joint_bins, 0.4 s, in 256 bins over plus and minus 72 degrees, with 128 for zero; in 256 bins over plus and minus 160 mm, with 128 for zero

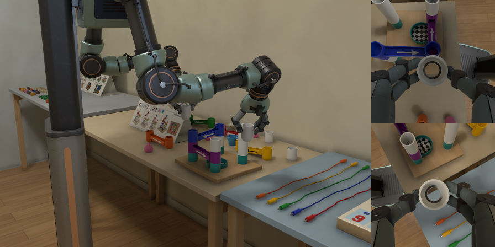R joints 3 12 96 42 -93 13, 449 -190 223, 7 50 -86, 99 -14 0, 32, tips 0 -24 145, 12 24 147, -12 25 146. L joints -16 10 115 39 -89 19, 356 159 222, 11 -49 -86, -98 -22 0, 32, tips 0 25 145, 12 -25 146, -12 -24 146. Torso joints 886. Base. Camera -138 -1245 566, 32 91 -26, 94 -34 -1

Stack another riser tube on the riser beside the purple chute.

128 129 128 129 128 128 35 128 128 128 128 128 128 128 128 128 128 126 128 126 127 127 35 128 128 128 128 128 128 128 128 128 128 127 125 126
